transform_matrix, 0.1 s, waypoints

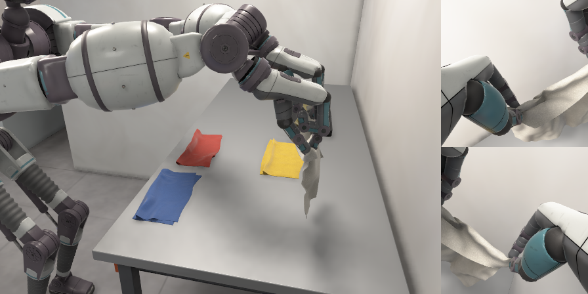R 1051 -322 1127, 25 4 -97, 95 15 25, 0, tips 18 50 151, 25 65 153, 9 56 79. L 1044 -141 1126, 26 -3 -97, -96 7 -26, 0, tips 23 -49 152, 26 -68 153, 9 -56 79. Base. Camera 1038 -983 1435, -22 87 -44, 97 24 0
right matrix: -0.157 0.955 0.251 1.051 0.988 0.153 0.039 -0.322 -0.001 0.254 -0.967 1.127; gripper: 0.000; thumb: 0.018 0.050 0.151; index: 0.025 0.065 0.153; middle: 0.009 0.056 0.079
left matrix: -0.073 -0.963 0.260 1.044 -0.997 0.068 -0.028 -0.141 0.009 -0.261 -0.965 1.126; gripper: 0.000; thumb: 0.023 -0.049 0.152; index: 0.026 -0.068 0.153; middle: 0.009 -0.056 0.079
base: 0.000 0.000 0.000

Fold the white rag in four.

right matrix: -0.158 0.958 0.239 1.051 0.987 0.153 0.037 -0.322 -0.001 0.242 -0.970 1.127; thumb: 0.023 0.069 0.144; index: 0.029 0.049 0.146
left matrix: -0.073 -0.966 0.248 1.043 -0.997 0.070 -0.022 -0.141 0.003 -0.249 -0.969 1.126; thumb: 0.024 -0.066 0.145; index: 0.028 -0.051 0.146; middle: 0.009 -0.055 0.079
